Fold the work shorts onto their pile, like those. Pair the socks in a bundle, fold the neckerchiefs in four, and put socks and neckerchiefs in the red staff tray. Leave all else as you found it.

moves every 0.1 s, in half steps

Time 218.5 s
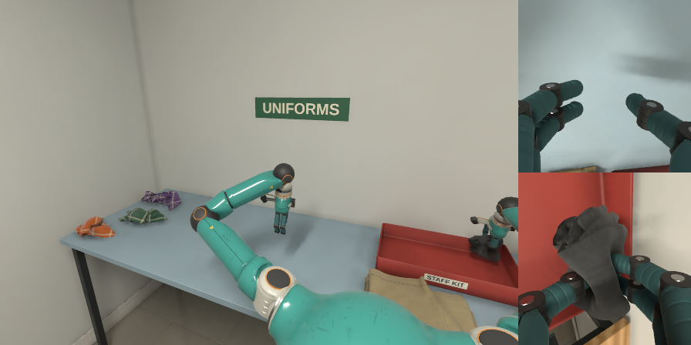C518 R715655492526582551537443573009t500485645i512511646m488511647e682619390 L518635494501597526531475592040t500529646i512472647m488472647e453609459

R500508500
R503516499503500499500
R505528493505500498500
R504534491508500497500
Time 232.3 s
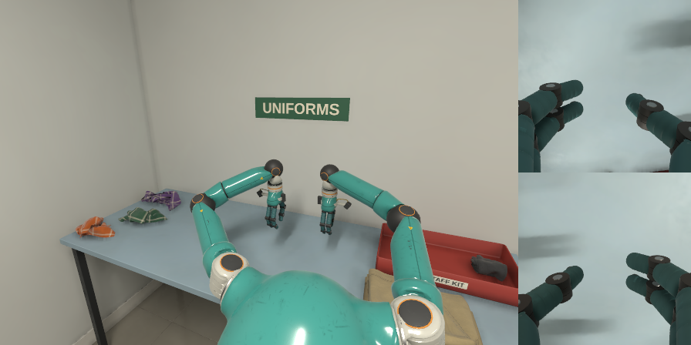C518 R564647509505600507454508412040t500471646i512528646m488528646e606607446 L513642516505600507553491584040t500529646i512472647m488472647e445613492

B504532505
B504533505
B505533505
B505534505
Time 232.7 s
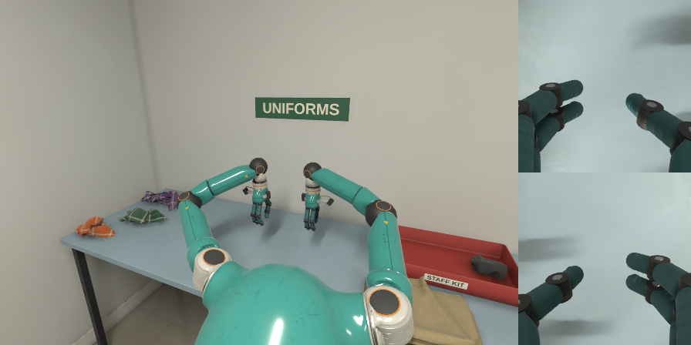C518 R551647516505600507455508411040t500471646i512528646m488528646e593607455 L500642522505600507552491585040t500529646i512472647m488472647e430613498

B505536505
B505537506
B505537506
B505538506
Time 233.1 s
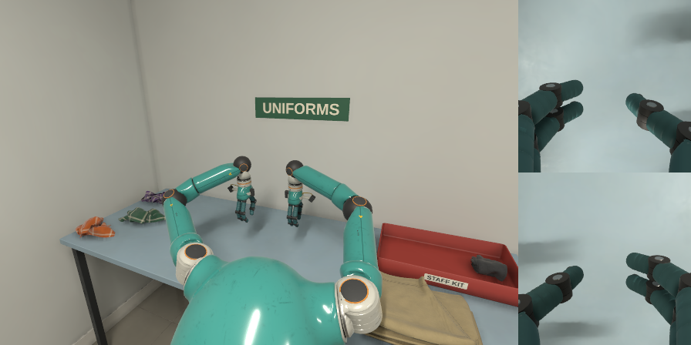C518 R533647526505600507457508410040t500471646i512528646m488528646e578607465 L481642531505600508551491586040t500529646i512472647m488472647e415613505

B505538506
B505539506
B505540506
B506540506
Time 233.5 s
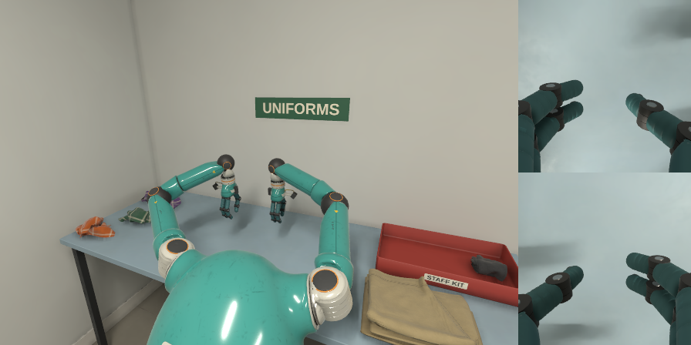C518 R515647535505600507458508410040t500471646i512528646m488528646e561607474 L464642539505600508549491587040t500529646i512472647m488472647e398613512

B506540506
B505541506
B505541506
B505541506
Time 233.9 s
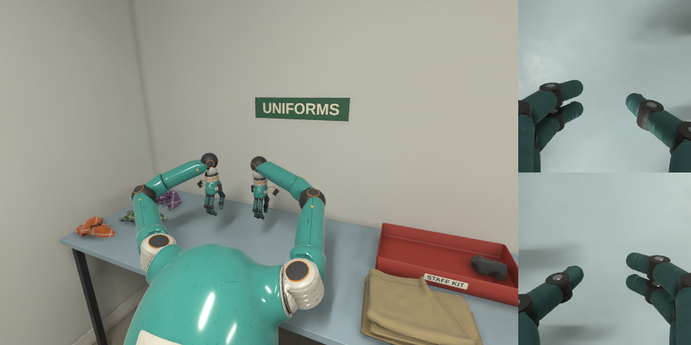C518 R497647544505600507460508409040t500471646i512528646m488528646e544607484 L445642548505600508547491588040t500529646i512472647m488472647e380613519

B506541507
B506541507
B506541506
B505541506
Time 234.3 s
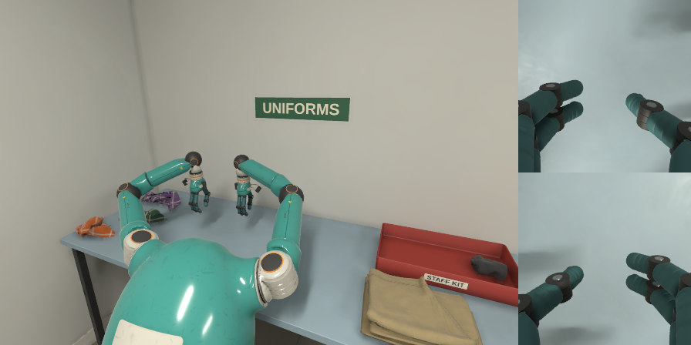C518 R478647553505600507462508408040t500471646i512528646m488528646e526607494 L426642556505600508546491588040t500529646i512472647m488472647e361613525

B505541506
B505540506
B506540506
B506540506
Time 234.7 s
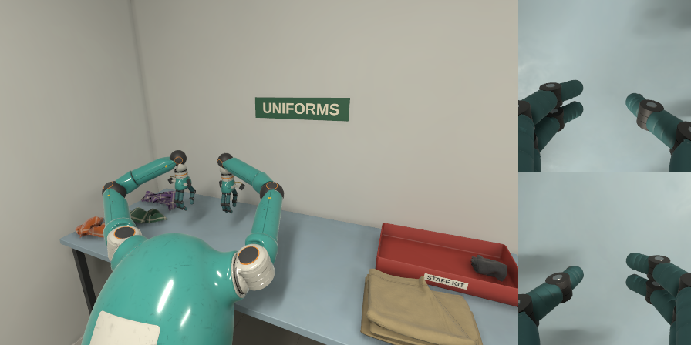C518 R460647562505600507463508407040t500471646i512528646m488528646e509607503 L408642563505600508544491589040t500529646i512472647m488472647e343613531

B505539506
B505539506
B505538506
B505537506
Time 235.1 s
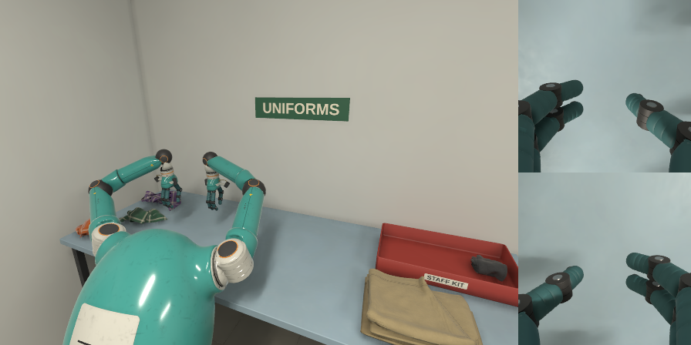C518 R442647569504600507465508407040t500471646i512528646m488528646e492607512 L390642570505600508542491590040t500529646i512472647m488472647e326613537

B505536506
B505536505
B505535505
B504534505
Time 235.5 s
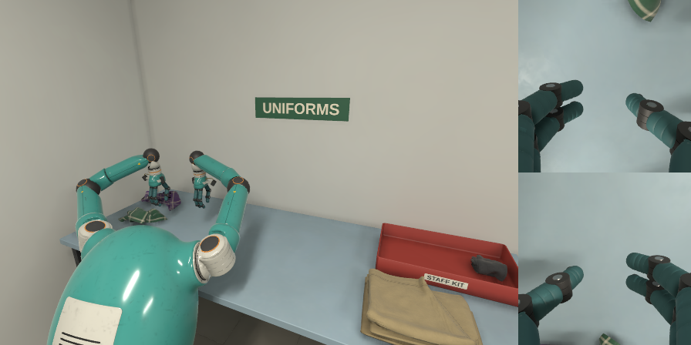C518 R425647576504600507467508406040t500471646i512528646m488528646e476607520 L373642576504600508541491591040t500529646i512472647m488472647e309613542

B504533505
B504531505
B504530505
B504529505
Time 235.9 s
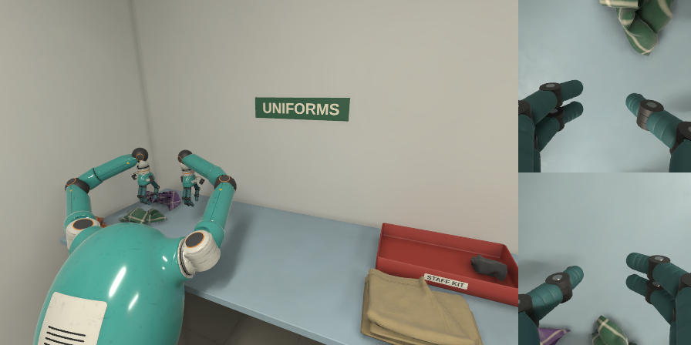C518 R410647582504600507468508406040t500471646i512528646m488528646e462607526 L358642580504600508540491591040t500529646i512472647m488472647e295613546

B504528504
B504527504
B504526504
B503525504
